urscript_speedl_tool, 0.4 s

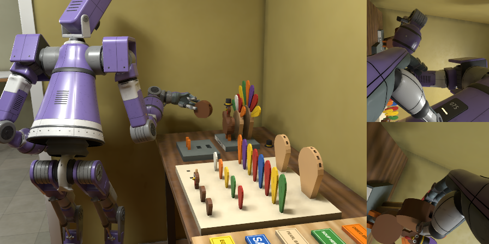R 60 419 1792, 78 24 -58, 60 -2 80, 29, tips 16 23 124, 23 67 126, 7 68 126, -10 42 56. L -478 404 1615, 39 -70 -60, -86 -4 -51, 96, tips 15 12 123, 21 -106 124, 4 -106 125, -13 -107 122. Base. Camera 583, -1 27 96, 100 3 0

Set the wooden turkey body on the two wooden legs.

speedl(in_tool([-0.011, -0.140, 0.057, 0.66, 0.10, 0.18]), a=5) # right
rq_move(218) # right
set_thumb([-0.004, 0.002, 0.000]) # right
set_index([0.000, 0.000, 0.000]) # right
set_middle([0.000, 0.000, 0.000]) # right
set_ring([0.000, 0.002, 0.000]) # right
speedl(in_tool([0.000, 0.000, 0.000, 0.00, 0.00, 0.00]), a=5) # left
rq_move(0) # left
set_thumb([0.000, 0.000, 0.000]) # left
set_index([0.000, 0.000, 0.000]) # left
set_middle([0.000, 0.000, 0.000]) # left
set_ring([0.000, 0.000, 0.000]) # left
set_base([0.000, 0.000, 0.000])
